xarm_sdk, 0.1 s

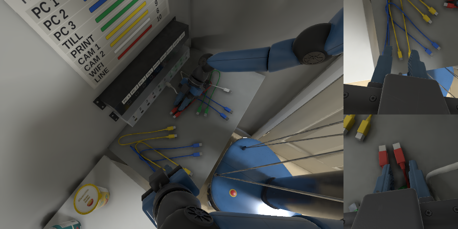R 549 5 820, 22 69 -69, 96 -29 1, 28. L 384 288 1056, 46 -15 -87, -31 -95 0, 28. Base. Camera 308 269 1464, 34 -29 -90, -81 -57 -13
right.set_servo_cartesian([548.6, 5.5, 820.1, 179.1, -46.3, 73.8])
right.set_gripper_position(250)
left.set_servo_cartesian([383.7, 287.6, 1056.4, -179.9, -29.0, -18.1])
left.set_gripper_position(255)
base.move(0.0, 0.0, 0.0)

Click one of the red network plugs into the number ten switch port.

right.set_servo_cartesian([545.4, 6.9, 820.6, 179.2, -46.3, 73.7])
right.set_gripper_position(251)
left.set_servo_cartesian([383.4, 287.6, 1056.4, -179.9, -29.0, -18.1])
base.move(0.1, 0.0, 0.0)
